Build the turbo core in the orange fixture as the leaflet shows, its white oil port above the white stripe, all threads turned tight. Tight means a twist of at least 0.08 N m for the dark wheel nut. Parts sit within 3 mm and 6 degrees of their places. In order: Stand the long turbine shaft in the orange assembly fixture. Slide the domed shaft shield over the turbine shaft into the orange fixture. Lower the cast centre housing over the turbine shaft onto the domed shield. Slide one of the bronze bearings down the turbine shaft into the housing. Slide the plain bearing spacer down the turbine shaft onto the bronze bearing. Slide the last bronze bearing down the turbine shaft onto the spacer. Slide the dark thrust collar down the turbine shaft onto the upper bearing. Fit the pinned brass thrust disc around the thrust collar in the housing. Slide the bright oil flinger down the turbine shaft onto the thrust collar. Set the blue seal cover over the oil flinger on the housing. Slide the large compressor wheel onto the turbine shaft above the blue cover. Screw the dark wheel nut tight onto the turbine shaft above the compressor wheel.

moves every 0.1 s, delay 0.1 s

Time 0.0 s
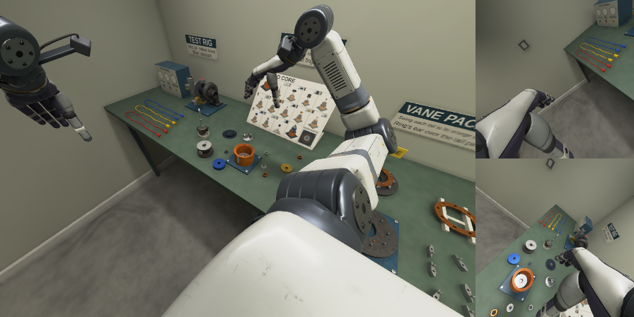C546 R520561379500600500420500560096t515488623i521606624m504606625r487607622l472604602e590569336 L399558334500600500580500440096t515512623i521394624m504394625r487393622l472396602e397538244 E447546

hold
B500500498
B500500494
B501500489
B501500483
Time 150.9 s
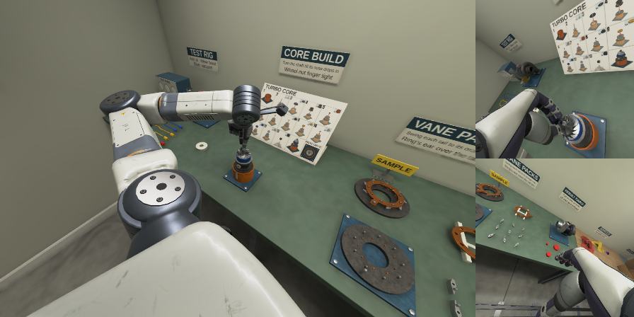C543 R631561160500600500584500554096t515488623i521606624m504606625r487607622l472604602e567569109 L506591370500600501511501401007t514466625i524443626m506445625r490457557l479458552e426552351 E557543

hold
R500498500e500497500 Le500498500
R500494500e500494500 Le499494499
R500490500e500490500 L500501500e499490499
R500487500e499487500 Le498487499
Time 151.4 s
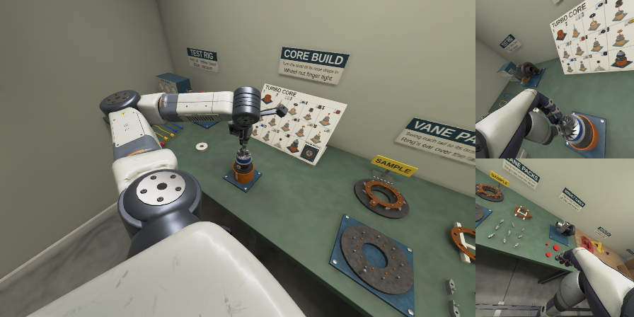C543 R631561160500600500584500554096t515488623i521606624m504606625r487607622l472604602e567570109 L506592370500600501511501401007t514466625i524443626m506445625r490457557l479458552e426552351 E557543

R500485500e499484500 Le498484499
R500482500e499482500 Le499482499
R500481500e500480500 Le499480499
R500480500e500480500 Le500480500
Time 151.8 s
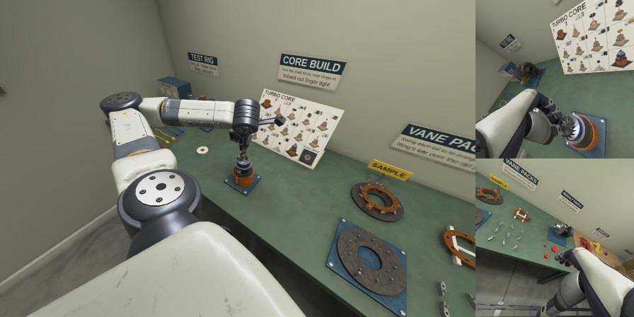C543 R632561160500600500584500554096t515488623i521606624m504606625r487607622l472604602e567569109 L506601370500600501511501401007t514466625i524443626m506445625r490457557l479458552e425552351 E557543

R500479500e500479500 Le500480500
R500479500e500479500 Le501480501
R500482500e499481500 L500500500e501482501
R500484500e499484500 Le501484501
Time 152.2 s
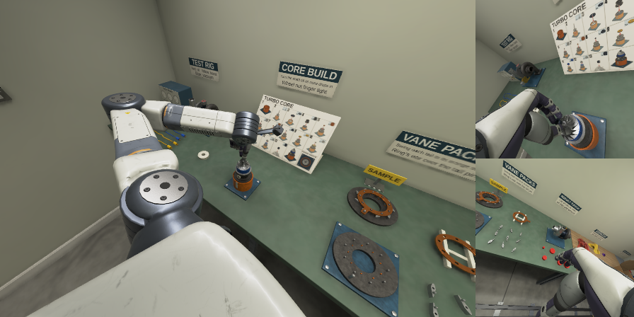C543 R632561160500600500584500554096t515488623i521606624m504606625r487607622l472604602e567570109 L506608370500600501511501401007t514466625i524443626m506445625r490457557l479458552e425553351 E557543

R500487500e500487500 L500499500
R500490500e500490500
R500494500e499494499
Re500498500
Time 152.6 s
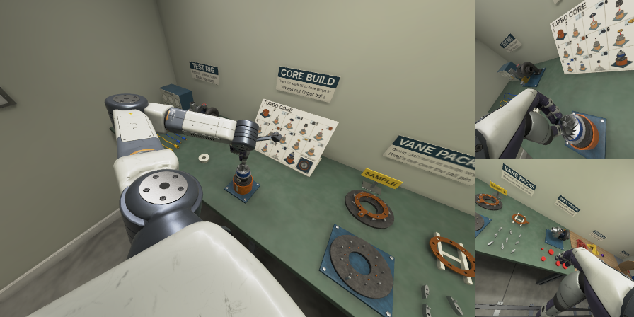C543 R632561160500600500584500554096t515488623i521606624m504606625r487607622l472604602e567570109 L506613370500600501511501401007t514466625i524443626m506445625r490457557l479458552e426553352 E557543

hold
hold
hold
L500501499
L500503499t501488497i498508497m500504498
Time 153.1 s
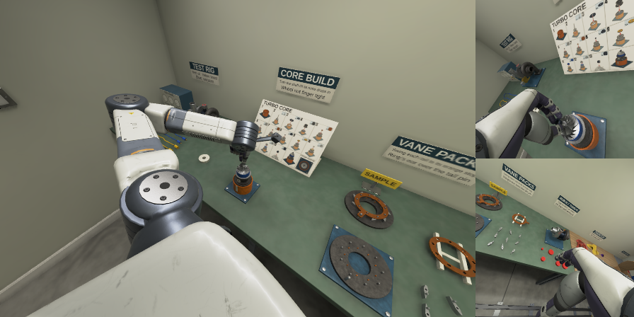C543 R631562160500600500584500554096t515488623i521606624m504606625r487607622l472604602e566570109 L506614370500600501511501401007t514466625i524443626m506445625r490457557l479458552e426553352 E557543

L500504500499500500500t501487496m500505498
L500504500i498509497r500500499l500500499
L500503500
L500503500t502488496
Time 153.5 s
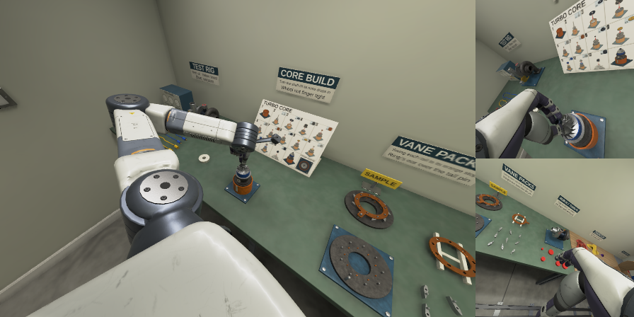C543 R631561160500600500584500554096t515488623i521606624m504606625r487607622l472604602e567570109 L506615370500600500511500401006t514465625i523443626m506445625r490457557l478458551e426553352 E557543

L500503500
L500504500
hold
L500502500
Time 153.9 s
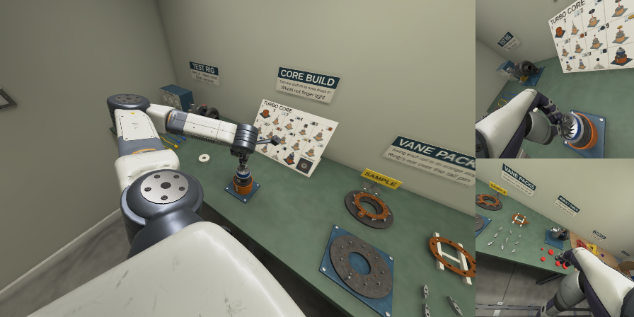C543 R631561160500600500584500554096t515488623i521606624m504606625r487607622l472604602e567570109 L506617370500600500511500401006t514465624i524443626m506445625r490457556l478458551e427553352 E557543

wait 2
Lt502486495i498509496
hold
Lt502486496
L500500499500506500500t502487497i499509497
L500500499500517500500t502488497
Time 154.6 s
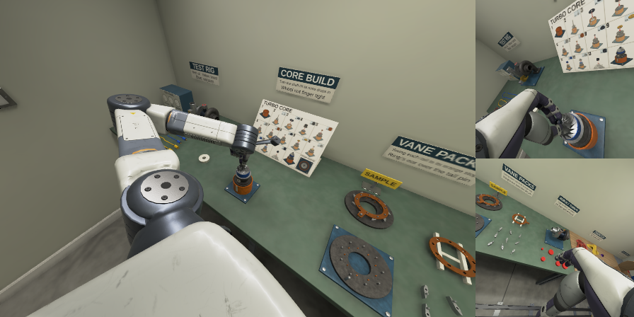C543 R631561160500600500584500554096t515488623i521606624m504606625r487607622l472604602e567570109 L506617370500600500510500401006t514465624i523443625m506446625r490457556l478458551e427553352 E557543

L500500499500531499500t502489497i499508497m500504498
L500501500500544499500
L500501500500550499500t500488496i498508497
L500500500500548499500
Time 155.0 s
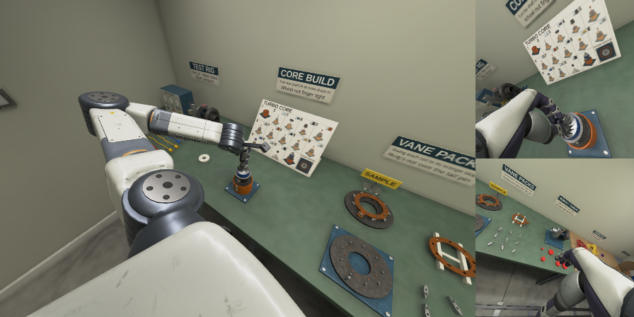C543 R632561160500600500584500554096t515488623i521606624m504606625r487607622l472604602e567570109 L506617370500600500462500407005t516465625i524444625m506446625r490457556l478458551e417549345 E557543

L500500500500545499500
L500500500500539499500
L500500500500533499500
L500500500500531499500
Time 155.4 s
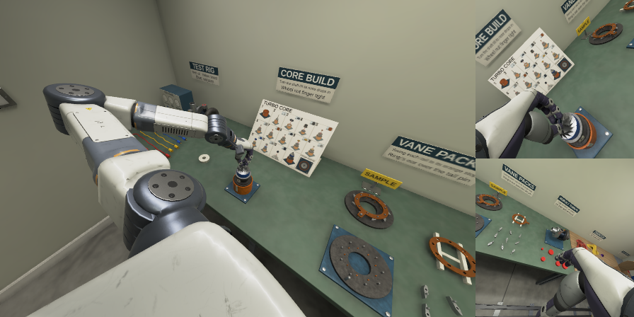C543 R631561160500600500584500554096t515488623i521606624m504606625r487607622l472604602e567570109 L506617370500600499416500445004t516464624i525444625m506445625r490457556l478458551e410542336 E557543

L500500500500531500500
L500500500500531500500e501510504
L500500500500531499500t499490497
L500500500500534499500
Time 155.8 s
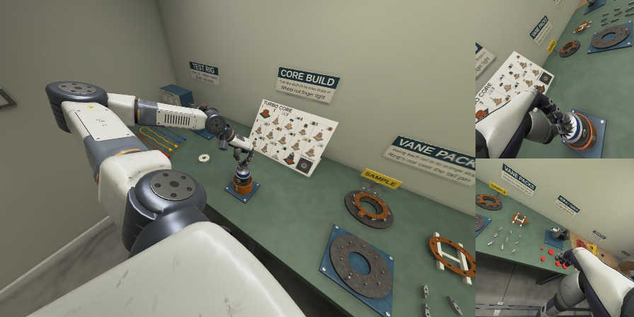C543 R631561160500600500584500554096t515488623i521606624m504606625r487607622l472604602e567569109 L506617370500600499401500486004t516464624i525444625m506445625r490457556l478458551e411541337 E557543

L500500499500540500500
L501500499500546500500
L501500499500551499500
L500500500500553499500
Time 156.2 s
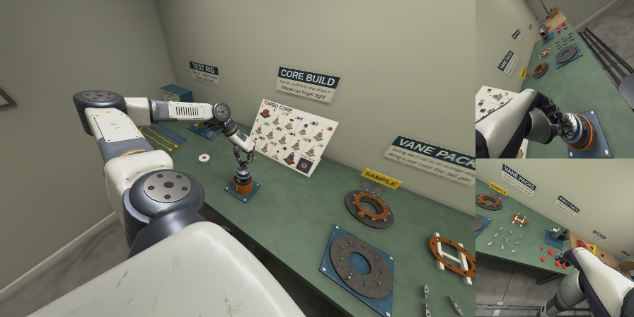C543 R631561160500600500584500554096t515488623i521606624m504606625r487607622l472604602e567569109 L506617370500600499410501544005t515464624i525444625m506445625r490457556l478458551e416548343 E557543

L500500500500553500500
L500500499500554500500
L500500499500554500500
L499500500501554500500e538510520
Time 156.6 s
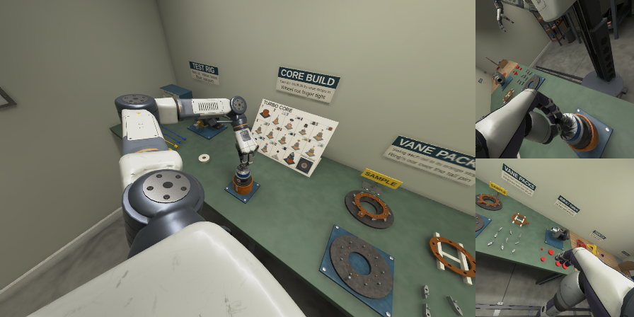C543 R631561160500600500584500554096t515488623i521606624m504606625r487607622l472604602e567569109 L506617370501600498465502594005t515465625i524444625m506445625r490457556l478458551e430554354 E557543

L499500500501553500500
L499500500501554501500
L499500499501554501500e530503511
L500500500501552500500
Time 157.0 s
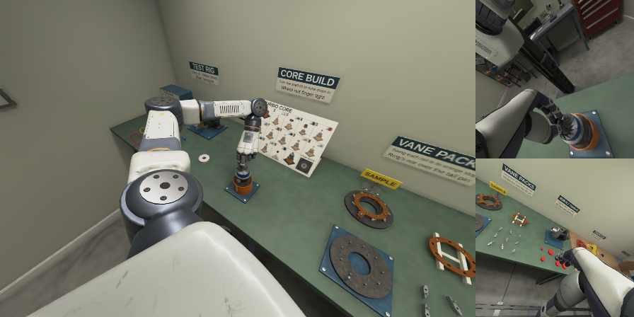C543 R631562160500600500584500554096t515488623i521606624m504606625r487607622l472604602e566570109 L506617370500600499540501591005t515465625i524444625m506446625r490457556l478458551e445559361 E557543

L500500500500543500500e516497505
L499500500500533501500e511491504
L499500500500518501500
hold
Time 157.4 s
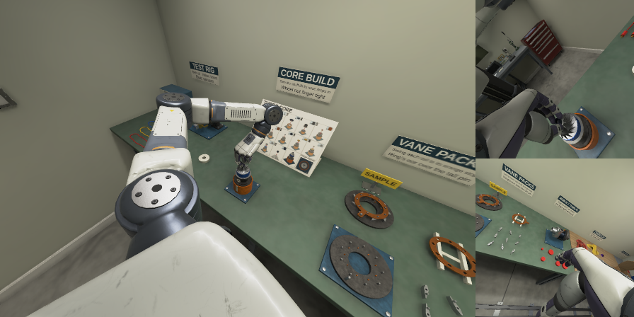C543 R631561160500600500584500554096t515488623i521606624m504606625r487607622l472604602e567569109 L506617370500600499583501555005t515465625i524444625m506446625r490457556l478458551e452557363 E557543

L499500500500501500500
hold
hold
Lt499494498i499504499m500502499
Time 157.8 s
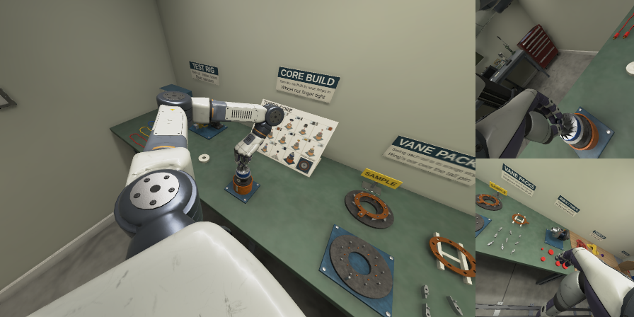C543 R631561160500600500584500554096t515488623i521606624m504606625r487607622l472604602e567569109 L506617370500600499585501553005t515465625i525444625m506446625r490457556l478458551e453556363 E557543

Lt500499500i500499500m500500501
Lt500502500i500498500m500498500
Lt500504500i500496500m500495500
L500500500t500508499i500491499m500489499r500501502l500501501
Lt500507499i499492500m500488499r500502504l501503503
Lt500503500m500493500r500501503l501502505
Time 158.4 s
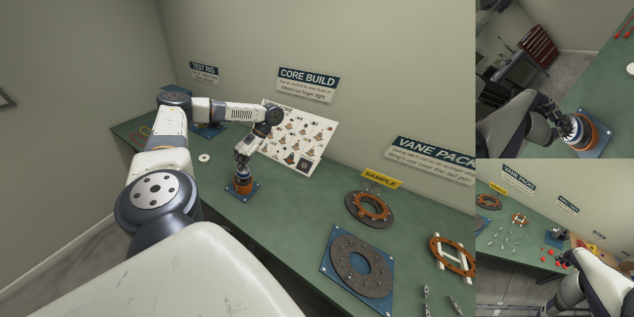C543 R631561160500600500584500554096t515488623i521606624m504606625r487607622l472604602e567569109 L506617370499600499585501553018t515471624i525438625m506438625r490458557l478459551e453556363 E557543

Lr500501506
L500500500500493500500t500498500m501501500l500500502
L500500500500482500500m501501500r500501505l500499503
L500500500500468500500r500501503l500500503
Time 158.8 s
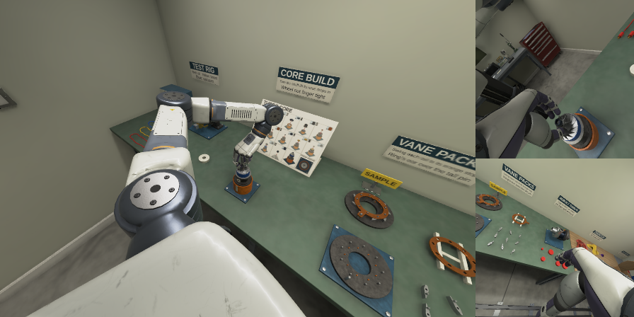C543 R631561160500600500584500554096t515488623i521606624m504606625r487607622l472604602e567569109 L506617370499600499581501559023t515472624i524434625m506434625r490459563l478461556e453556363 E557543

L500500500500455500500r500500502
L499500500500447500500r500500501
L499500500500445500500l500500501
L499500500500445500500
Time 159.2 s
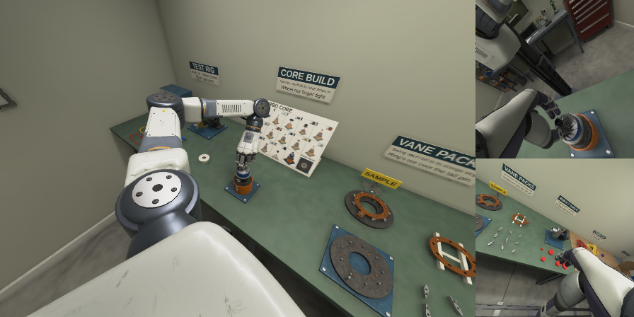C543 R631561160500600500584500554096t515488623i521606624m504606625r487607622l472604602e567569109 L506617370500600499519501598022t515472624i524434625m507434625r490460566l478461559e443556360 E557543

L500500500500444500500
L500500500500444500500
L500500500500445499500
Re500499500 L499499500501444499500e456495471
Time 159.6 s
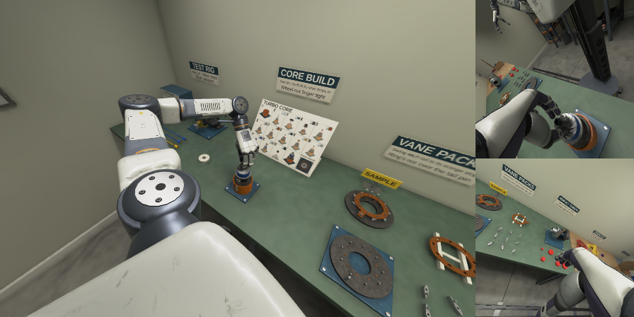C543 R631561160500600500584500554096t515488623i521606624m504606625r487607622l472604602e567569109 L506617370499600499451501587022t515472624i524434625m507434625r490460566l478461559e432555355 E557543

L499499499501445500500
L500500499500447500500
L500500499500450500500
L501500500501453499500e476491476
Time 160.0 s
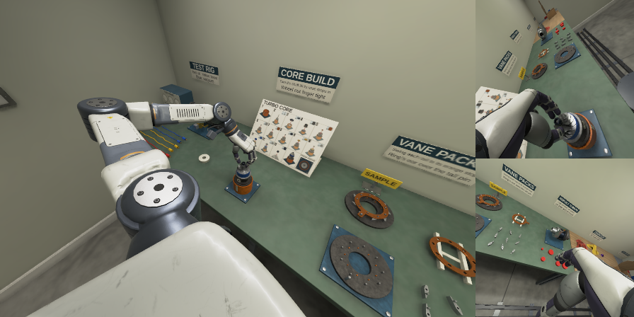C543 R632561160500600500584500554096t515488623i521606624m504606625r487607622l472604602e567569109 L506617370499600499404500528022t515472624i524434625m507434625r490460566l478461559e416552344 E557543

L501500499501458499500
L501500499500463500500
L500500499500465500500e495494493
L501500499500464500500e494506495
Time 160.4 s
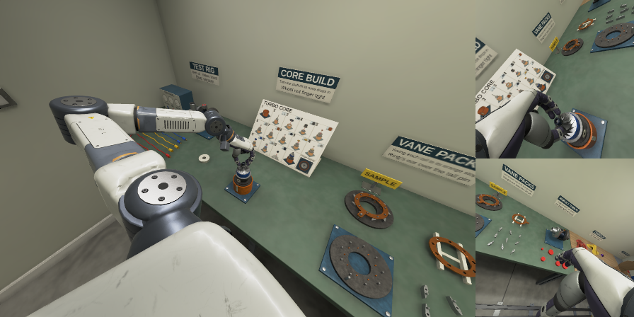C543 R632561160500600500584500554096t515488623i521606624m504606625r487607622l472604602e567569109 L506617370500600499404500470022t515472624i524434625m507434625r490460566l478461559e409548336 E557543

L500500500500463500500e498520499
Re500501500 L500499501500462500500e502525503
L500500501500457500500e511525511
L501500501500451500500
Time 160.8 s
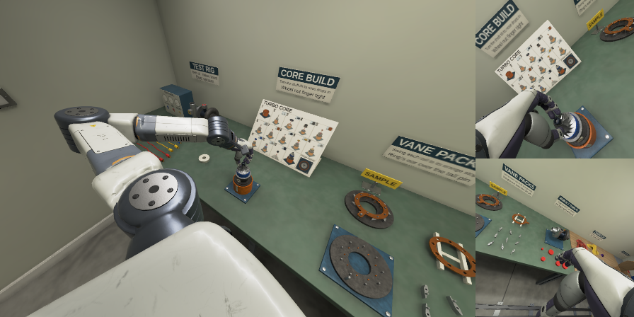C543 R632561160500600500584500554096t515488623i521606624m504606625r487607622l472604602e567569109 L506617370500600499439499420022t515472624i524434625m507434625r490460566l478461559e409556337 E557543

L501500501500447501500
L501500501500445501500
L501500501500444501500
L500501501500444501500e558492537
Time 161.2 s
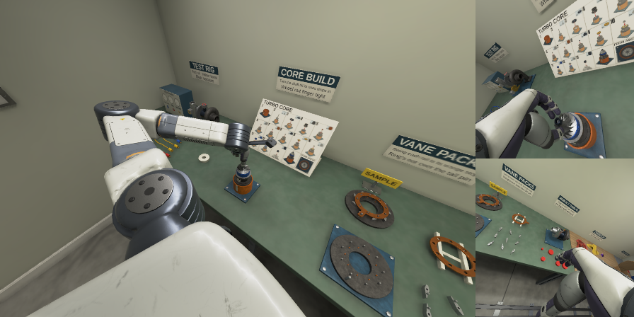C543 R631560160500600500584500554096t515488623i521606624m504606625r487607622l472604602e567569109 L506616370501600500512499401022t515472624i524434625m507434625r490460566l478461559e425555351 E557543

L500501500499443502500
Re499500500 L500501499499445502500e551491523
L501501499499453502500
L501500500499463501500
